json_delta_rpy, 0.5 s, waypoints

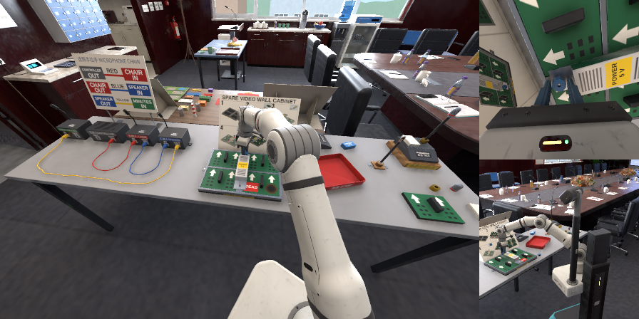R 514 518 851, 0 0 -100, -97 -25 0, 31. Base. Camera -9 195 1428, 58 39 -71, 56 -83 0

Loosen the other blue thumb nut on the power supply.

{"arm": {"position": {"x": 0.2, "y": 0.0, "z": -0.3}, "rotation": {"roll": 0.0, "pitch": 0.1, "yaw": -43.0}, "grip": 0.00}}
